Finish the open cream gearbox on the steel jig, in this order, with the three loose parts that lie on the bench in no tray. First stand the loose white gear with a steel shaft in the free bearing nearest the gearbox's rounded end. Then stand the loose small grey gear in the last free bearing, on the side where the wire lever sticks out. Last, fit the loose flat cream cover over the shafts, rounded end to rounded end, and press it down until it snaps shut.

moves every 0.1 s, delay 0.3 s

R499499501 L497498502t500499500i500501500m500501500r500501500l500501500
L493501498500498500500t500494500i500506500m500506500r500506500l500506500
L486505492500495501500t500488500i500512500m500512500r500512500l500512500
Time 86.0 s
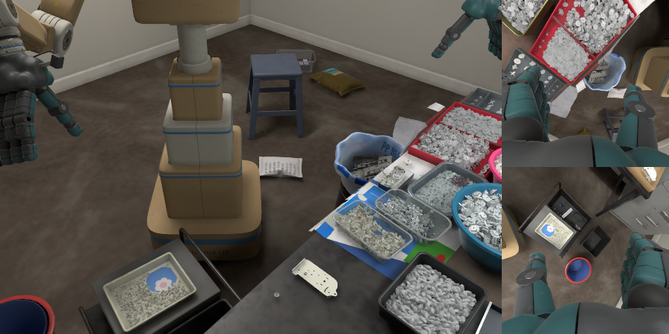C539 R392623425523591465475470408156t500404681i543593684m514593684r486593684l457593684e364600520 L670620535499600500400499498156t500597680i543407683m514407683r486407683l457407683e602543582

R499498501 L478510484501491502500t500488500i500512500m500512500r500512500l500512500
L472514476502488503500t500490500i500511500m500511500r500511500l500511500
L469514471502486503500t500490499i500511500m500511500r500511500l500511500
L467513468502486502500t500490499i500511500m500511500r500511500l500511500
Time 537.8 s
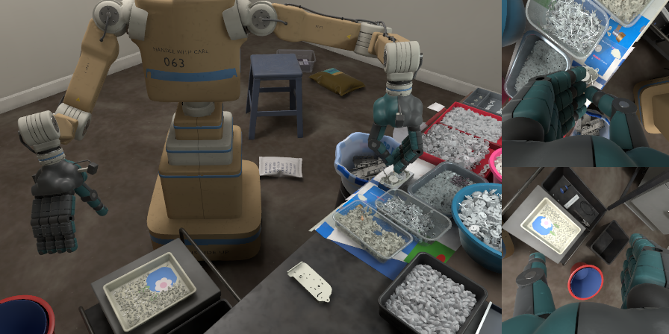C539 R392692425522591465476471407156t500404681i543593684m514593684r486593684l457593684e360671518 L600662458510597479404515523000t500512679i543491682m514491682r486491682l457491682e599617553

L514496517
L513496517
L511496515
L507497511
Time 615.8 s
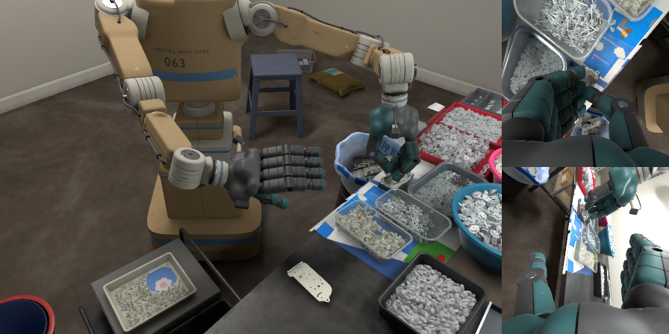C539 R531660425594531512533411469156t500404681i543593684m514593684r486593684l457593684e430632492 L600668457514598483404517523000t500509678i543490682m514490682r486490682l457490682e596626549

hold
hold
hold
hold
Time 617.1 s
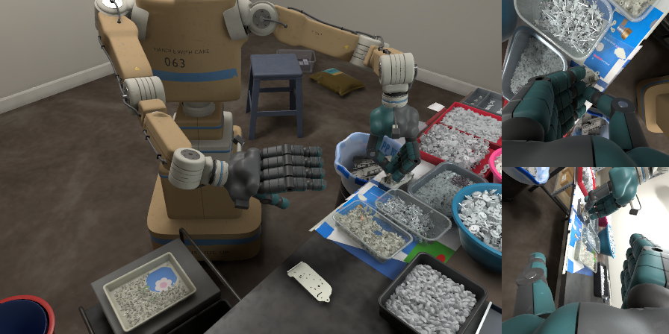C539 R531660425594531512533411469156t500404681i543593684m514593684r486593684l457593684e430632492 L600668457514598483404517523000t500509678i543490682m514490682r486490682l457490682e596626548

hold
hold
L500497501
hold
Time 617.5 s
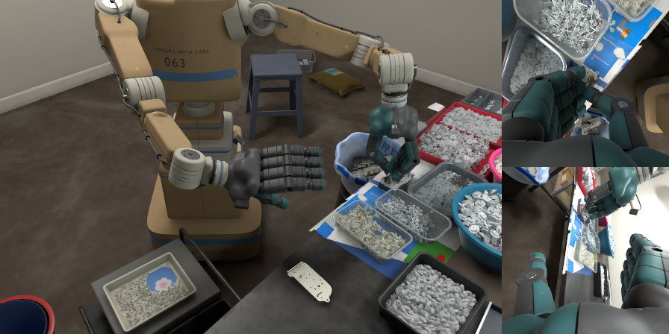C539 R531660425594531512533411469156t500404681i543593684m514593684r486593684l457593684e430632492 L599668457514598483404517523000t500509678i543490682m514490682r486490682l457490682e596626548

hold
L500498502
hold
hold
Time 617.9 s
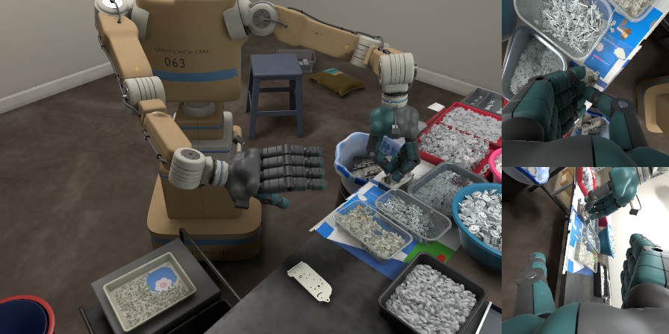C539 R531660425594531512533411469156t500404681i543593684m514593684r486593684l457593684e430632492 L600668457514598483404517523000t500509678i543490682m514490682r486490682l457490682e596626548

hold
hold
hold
hold
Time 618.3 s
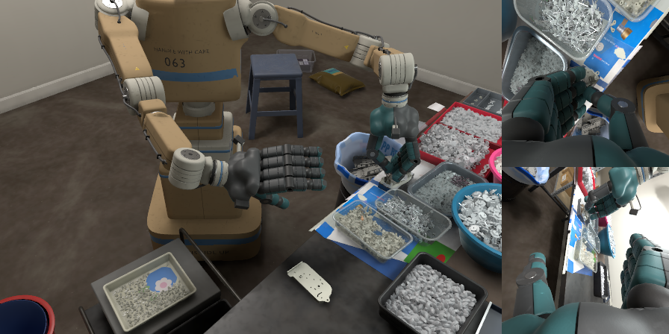C539 R531660425594531512533411469156t500404681i543593684m514593684r486593684l457593684e430632492 L600668457514598483404517523000t500509678i543490682m514490682r486490682l457490682e596626548

hold
hold
hold
hold
hold
L500499502
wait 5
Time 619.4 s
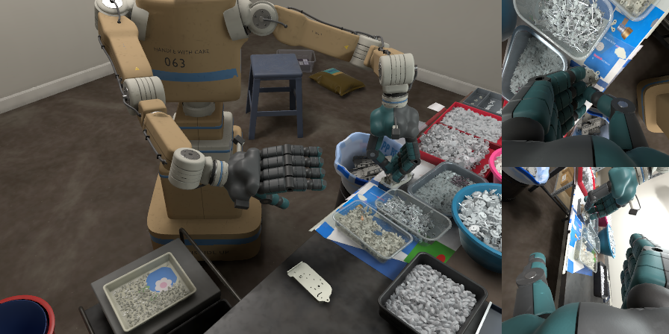C539 R531660425594531512533411469156t500404681i543593684m514593684r486593684l457593684e430632492 L600668457514598483404517523000t500509678i543490682m514490682r486490682l457490682e596626549

hold
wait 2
L499498502
L499499502
hold
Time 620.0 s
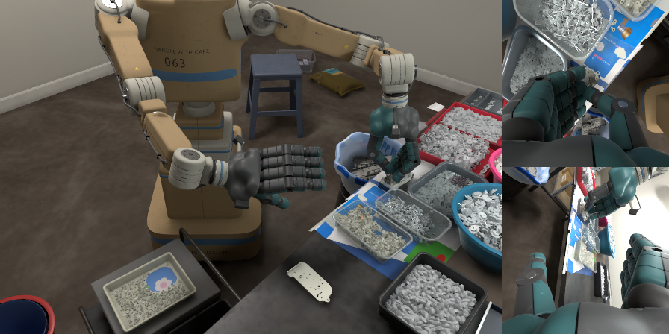C539 R531660425594531512533411469156t500404681i543593684m514593684r486593684l457593684e430632492 L600668457514598483404517523000t500509678i543490682m514490682r486490682l457490682e596626549

hold
hold
hold
hold
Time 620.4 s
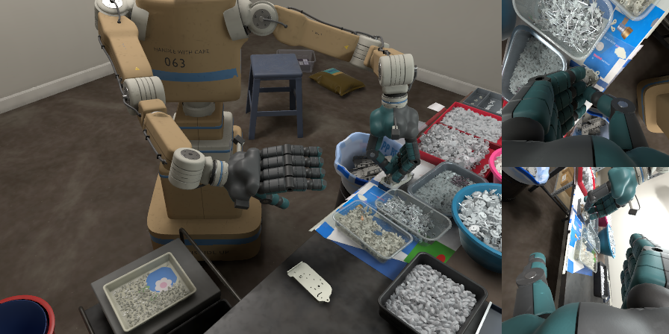C539 R531660425594531512533411469156t500404681i543593684m514593684r486593684l457593684e430632492 L600669457514598483404517523000t500509678i543490682m514490682r486490682l457490682e596626549

hold
hold
hold
hold
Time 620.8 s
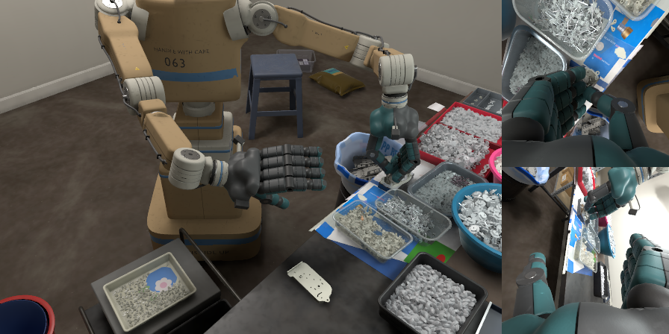C539 R531660425594531512533411469156t500404681i543593684m514593684r486593684l457593684e430632492 L600669457514598483404517523000t500509678i543490682m514490682r486490682l457490682e596626549

hold
hold
hold
hold
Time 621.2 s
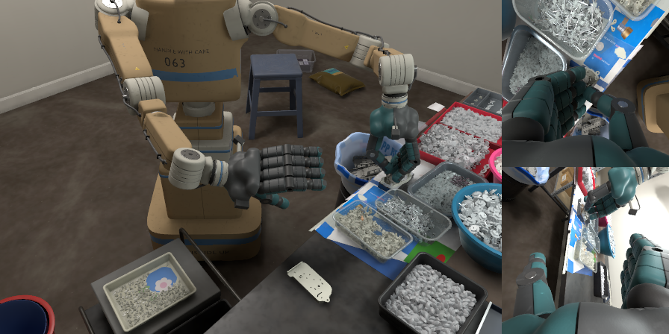C539 R531660425594531512533411469156t500404681i543593684m514593684r486593684l457593684e430632492 L600669457514598483404517523000t500509678i543490682m514490682r486490682l457490682e596626549

hold
hold
hold
hold
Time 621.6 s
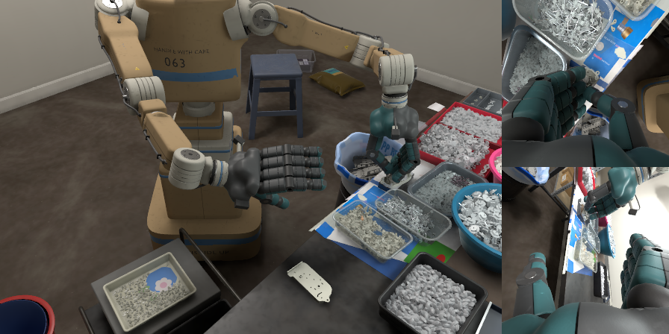C539 R531660425594531512533411469156t500404681i543593684m514593684r486593684l457593684e430632492 L600669457514598483404517523000t500509678i543490682m514490682r486490682l457490682e596626549

hold
hold
hold
hold
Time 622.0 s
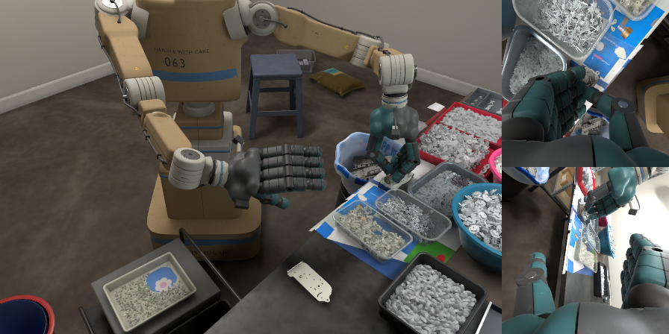C539 R531660425594531512533411469156t500404681i543593684m514593684r486593684l457593684e430632492 L600669457514598483404517523000t500509678i543490682m514490682r486490682l457490682e596626549

hold
hold
hold
hold
hold
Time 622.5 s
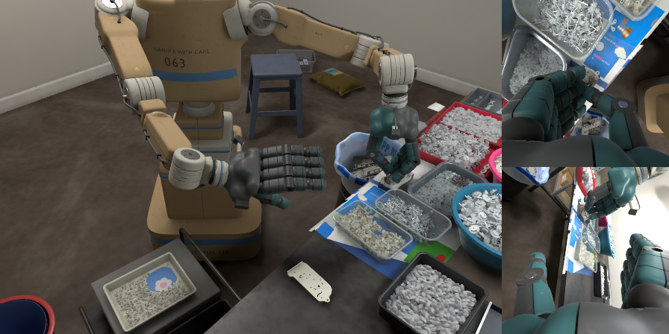C539 R531660425594531512533411469156t500404681i543593684m514593684r486593684l457593684e430632492 L600669457514598483404517523000t500509678i543490682m514490682r486490682l457490682e596626549

hold
hold
hold
hold
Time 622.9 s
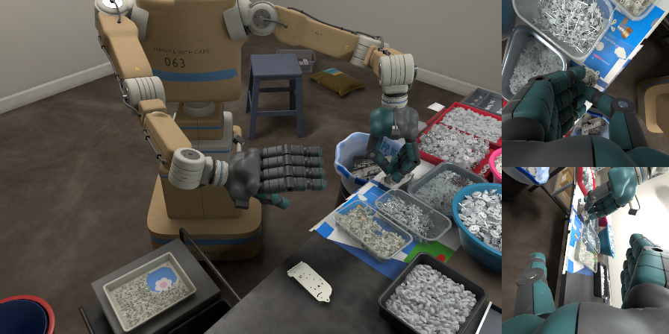C539 R531660425594531512533411469156t500404681i543593684m514593684r486593684l457593684e430632492 L600669457514598483404517523000t500509678i543490682m514490682r486490682l457490682e596626549

hold
hold
hold
hold
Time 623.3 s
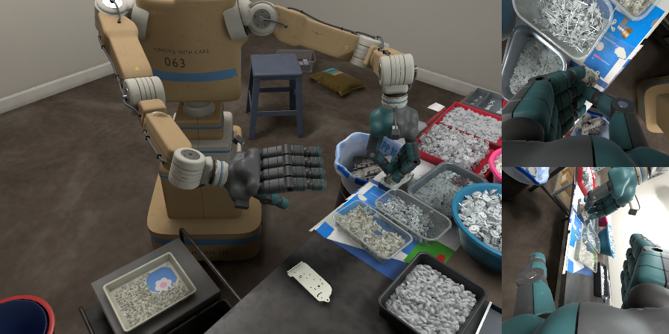C539 R531660425594531512533411469156t500404681i543593684m514593684r486593684l457593684e430632492 L600669457514598483404517523000t500509678i543490682m514490682r486490682l457490682e596626549

hold
hold
hold
hold
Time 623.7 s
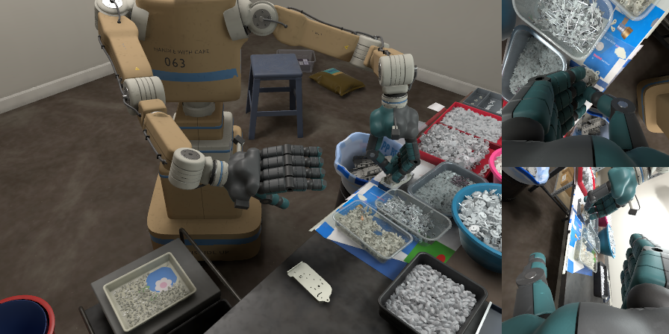C539 R531660425594531512533411469156t500404681i543593684m514593684r486593684l457593684e430632492 L600669457514598483404517523000t500509678i543490682m514490682r486490682l457490682e596626549

hold
hold
hold
hold
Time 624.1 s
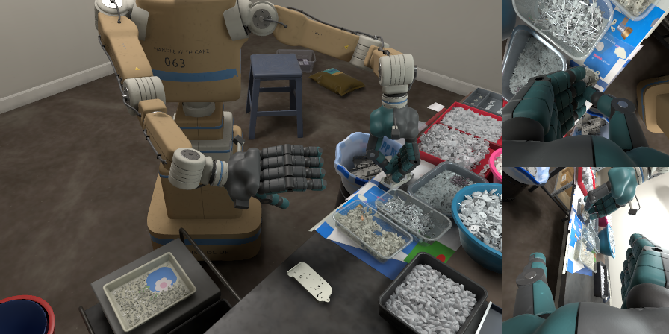C539 R531660425594531512533411469156t500404681i543593684m514593684r486593684l457593684e430632492 L600669457514598483404517523000t500509678i543490682m514490682r486490682l457490682e596626549

hold
hold
hold
hold
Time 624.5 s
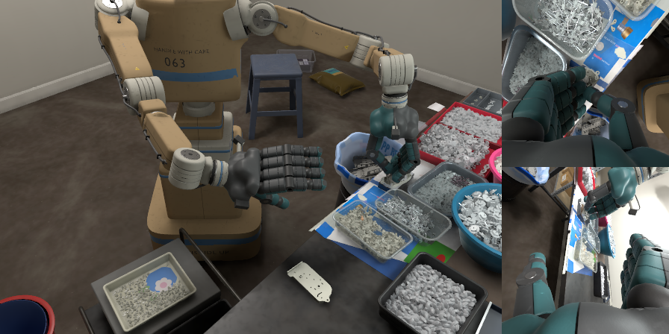C539 R531660425594531512533411469156t500404681i543593684m514593684r486593684l457593684e430632492 L600669457514598483404517523000t500509678i543490682m514490682r486490682l457490682e596626549

hold
hold
hold
hold
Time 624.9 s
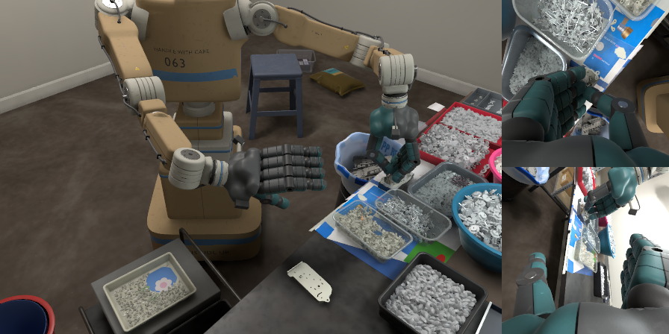C539 R531660425594531512533411469156t500404681i543593684m514593684r486593684l457593684e430632492 L600669457514598483404517523000t500509678i543490682m514490682r486490682l457490682e596626549

hold
hold
hold
hold
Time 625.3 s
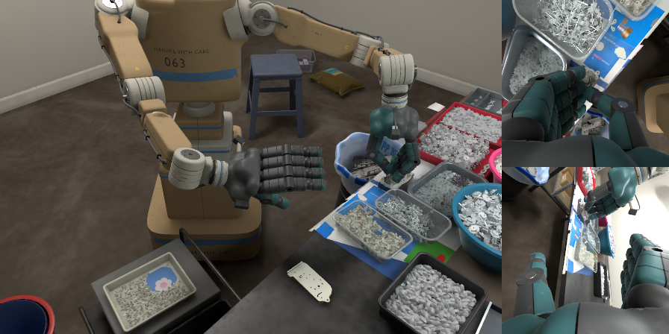C539 R531660425594531512533411469156t500404681i543593684m514593684r486593684l457593684e430632492 L600669457514598483404517523000t500509678i543490682m514490682r486490682l457490682e596626549

hold
hold
hold
hold
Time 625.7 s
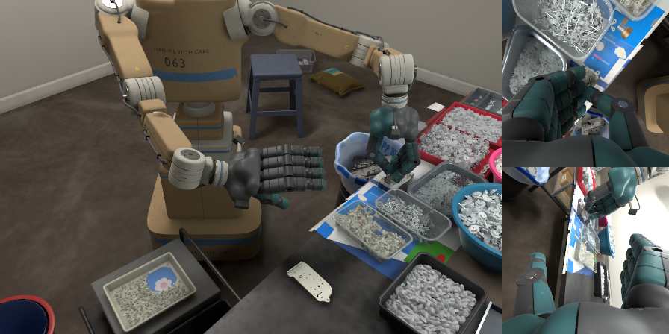C539 R531660425594531512533411469156t500404681i543593684m514593684r486593684l457593684e430632492 L600669457514598483404517523000t500509678i543490682m514490682r486490682l457490682e596626549

hold
hold
hold
hold
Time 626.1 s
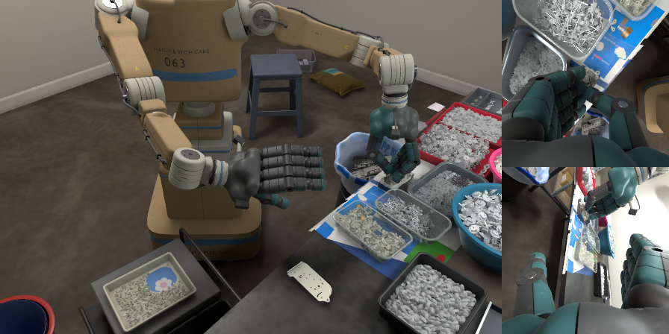C539 R531660425594531512533411469156t500404681i543593684m514593684r486593684l457593684e430632492 L600669457514598483404517523000t500509678i543490682m514490682r486490682l457490682e596626549

hold
hold
hold
hold
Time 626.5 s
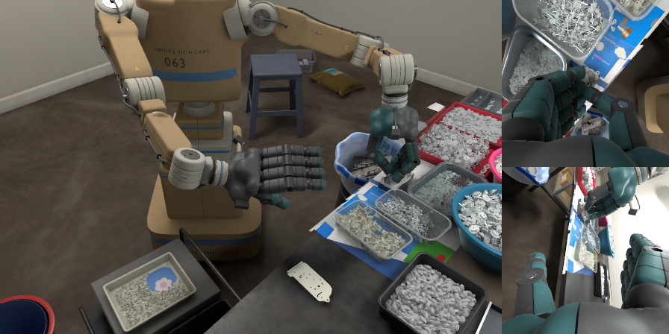C539 R531660425594531512533411469156t500404681i543593684m514593684r486593684l457593684e430632492 L600669457514598483404517523000t500509678i543490682m514490682r486490682l457490682e596626549

hold
hold
hold
hold
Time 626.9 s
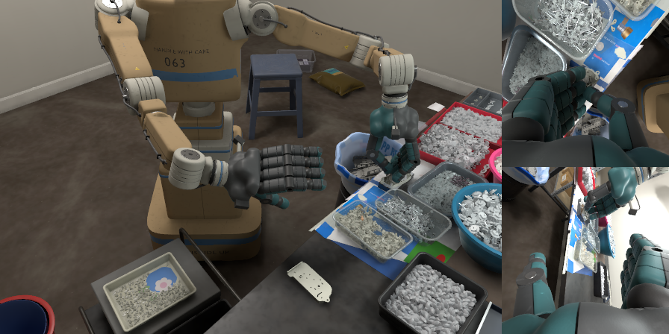C539 R531660425594531512533411469156t500404681i543593684m514593684r486593684l457593684e430632492 L600669457514598483404517523000t500509678i543490682m514490682r486490682l457490682e596626549

hold
hold
hold
hold
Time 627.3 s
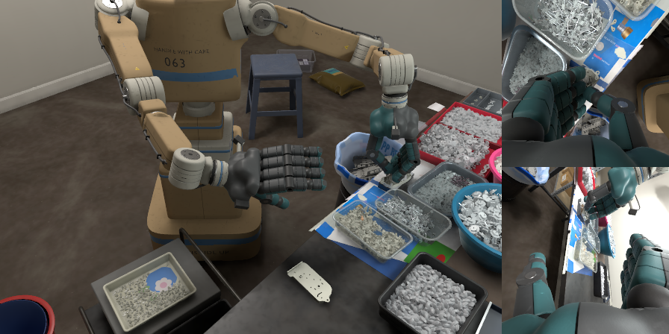C539 R531660425594531512533411469156t500404681i543593684m514593684r486593684l457593684e430632492 L600669457514598483404517523000t500509678i543490682m514490682r486490682l457490682e596626549

hold
hold
hold
hold
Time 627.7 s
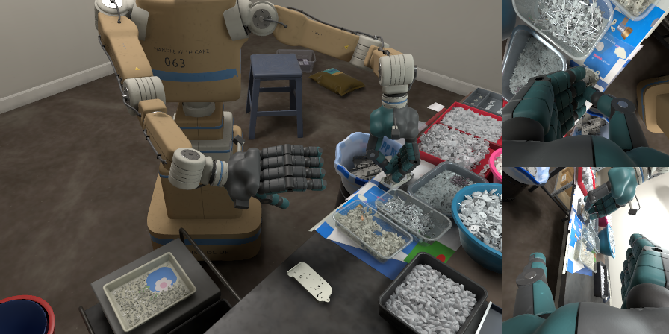C539 R531660425594531512533411469156t500404681i543593684m514593684r486593684l457593684e430632492 L600669457514598483404517523000t500509678i543490682m514490682r486490682l457490682e596626549

hold
hold
hold
hold
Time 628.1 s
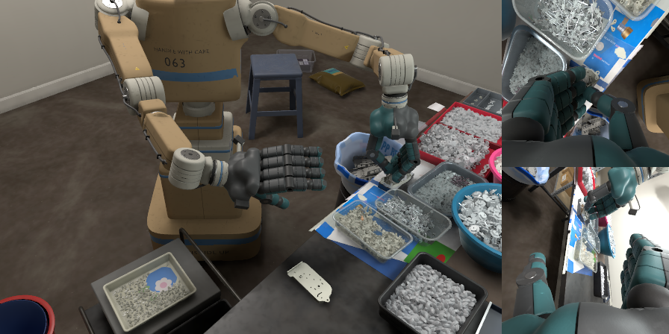C539 R531660425594531512533411469156t500404681i543593684m514593684r486593684l457593684e430632492 L600669457514598483404517523000t500509678i543490682m514490682r486490682l457490682e596626549

hold
hold
hold
hold
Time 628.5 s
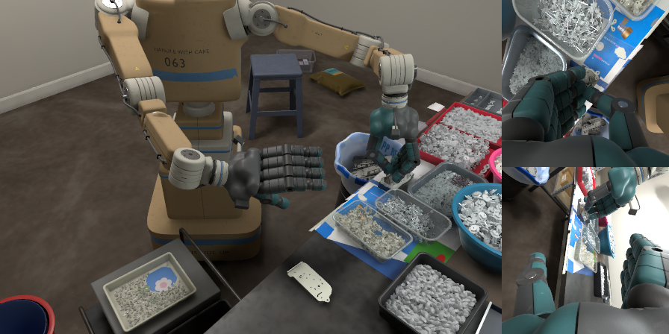C539 R531660425594531512533411469156t500404681i543593684m514593684r486593684l457593684e430632492 L600669457514598483404517523000t500509678i543490682m514490682r486490682l457490682e596626549

Lt500503501
hold
Lt500503501
Lt500503501
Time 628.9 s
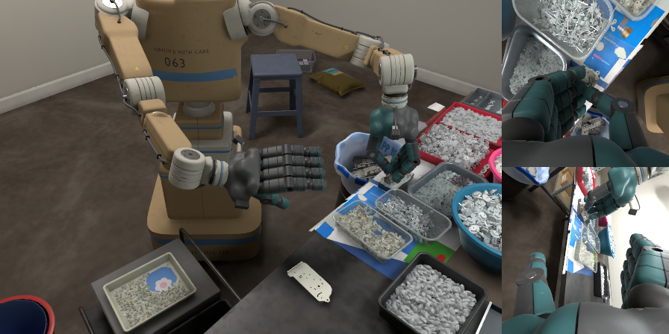C539 R531660425594531512533411469156t500404681i543593684m514593684r486593684l457593684e430632492 L600669457514598483404517523000t500509678i543490682m514490682r486490682l457490682e596626549

hold
hold
Lt500501501
Lt500500501
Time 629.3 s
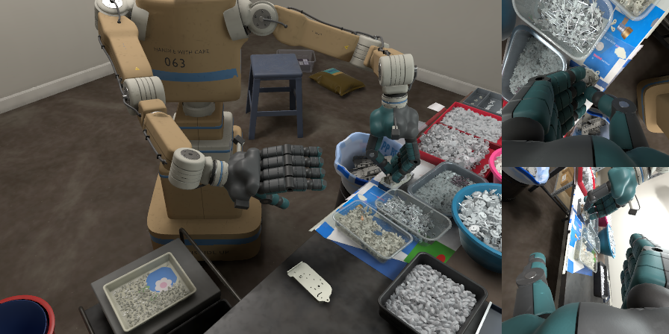C539 R531660425594531512533411469156t500404681i543593684m514593684r486593684l457593684e430632492 L600669457514598483404517523000t500512679i543490682m514490682r486490682l457490682e596626549

hold
hold
hold
Lt500501500
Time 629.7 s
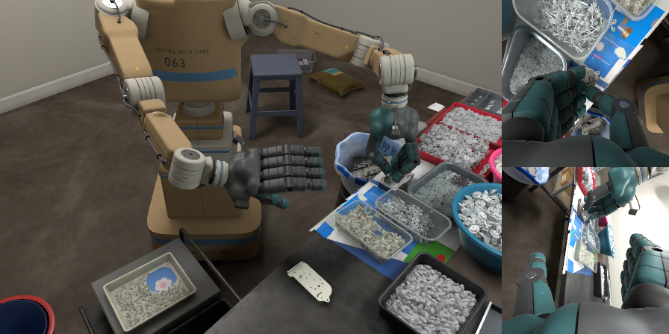C539 R531660425594531512533411469156t500404681i543593684m514593684r486593684l457593684e430632492 L600669457514598483404517523000t500512679i543490682m514490682r486490682l457490682e596626549

Lt500502500
hold
Lt500501500
hold
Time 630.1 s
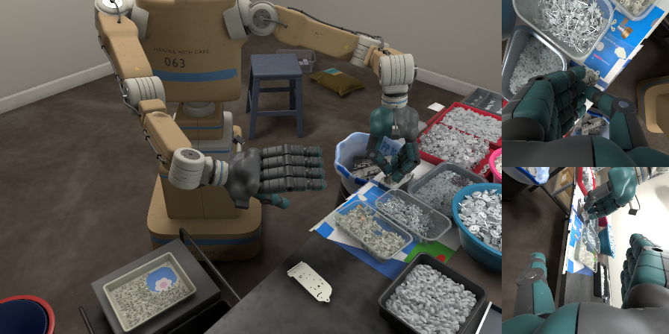C539 R531660425594531512533411469156t500404681i543593684m514593684r486593684l457593684e430632492 L600669457514598483404517523000t500512680i543490682m514490682r486490682l457490682e596626549

hold
hold
Lt500501501
hold
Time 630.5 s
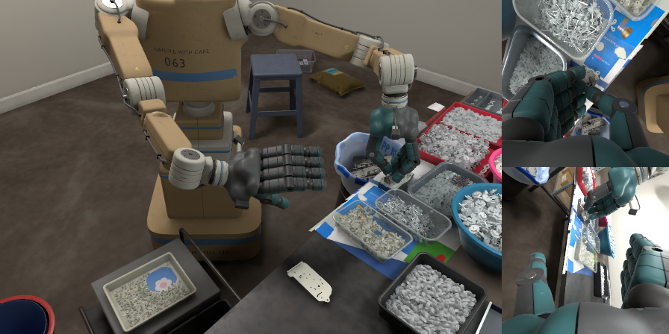C539 R531660425594531512533411469156t500404681i543593684m514593684r486593684l457593684e430632492 L600669457514598483404517523000t500513679i543490682m514490682r486490682l457490682e596626549

hold
hold
hold
Lt500501500
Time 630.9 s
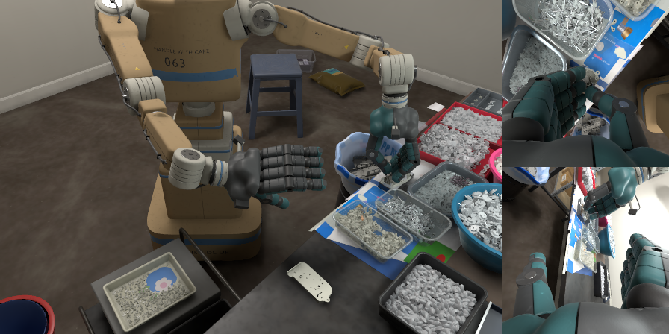C539 R531660425594531512533411469156t500404681i543593684m514593684r486593684l457593684e430632492 L600669457514598483404517523000t500512680i543490682m514490682r486490682l457490682e596626549

hold
hold
hold
hold
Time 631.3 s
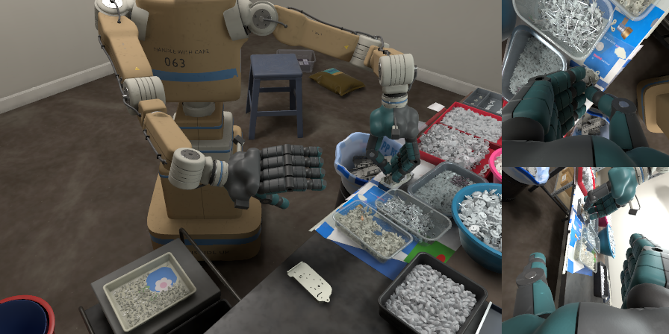C539 R531660425594531512533411469156t500404681i543593684m514593684r486593684l457593684e430632492 L600669457514598483404517523000t500512680i543490682m514490682r486490682l457490682e596626549

hold
hold
hold
L500497501
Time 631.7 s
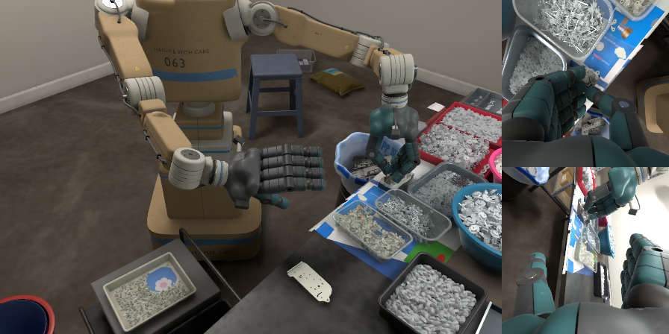C539 R531660425594531512533411469156t500404681i543593684m514593684r486593684l457593684e430632492 L600669457514598483404517523000t500513680i543490682m514490682r486490682l457490682e596626549

L500496501
L499495502
L499495502
L499494502t500499500
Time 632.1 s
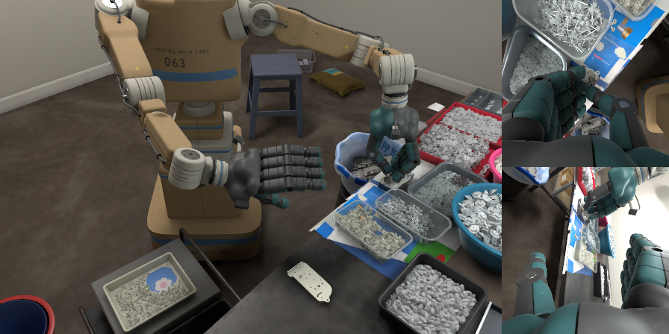C539 R531660425594531512533411469156t500404681i543593684m514593684r486593684l457593684e430632492 L600669457514598483404517523000t500513680i543490682m514490682r486490682l457490682e596626549

L500492502
L500487502
L501483504
L506485509
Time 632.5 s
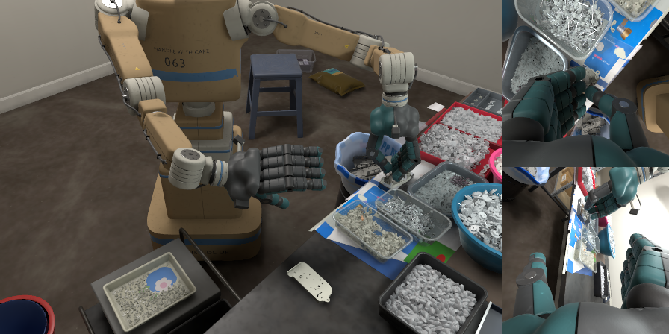C539 R531660425594531512533411469156t500404681i543593684m514593684r486593684l457593684e430632492 L600667457514598483404517523000t500513680i543490682m514490682r486490682l457490682e596625549

L511489514
L514492518
L514493519
L513493519
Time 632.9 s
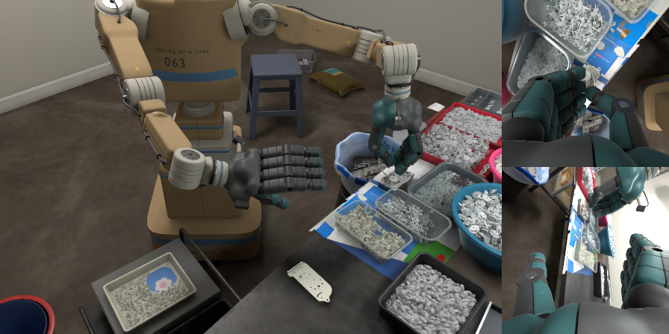C539 R531660425594531512533411469156t500404681i543593684m514593684r486593684l457593684e430632492 L601662459514598483404518523000t500512680i543490682m514490682r486490682l457490682e598621550

L512493517
L507495511
Lt500501500
hold
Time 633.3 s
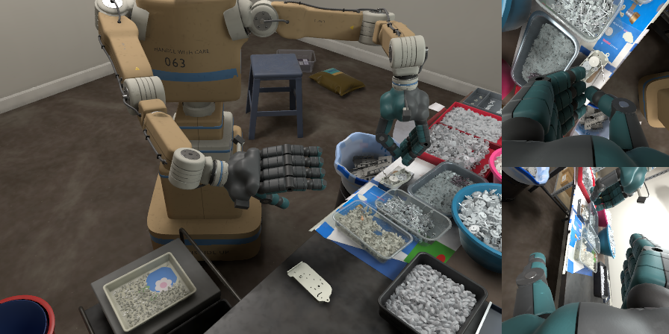C539 R531660425594531512533411469156t500404681i543593684m514593684r486593684l457593684e430632492 L607660465514598483404518523000t500512680i543490682m514490682r486490682l457490682e601607560

hold
hold
hold
hold
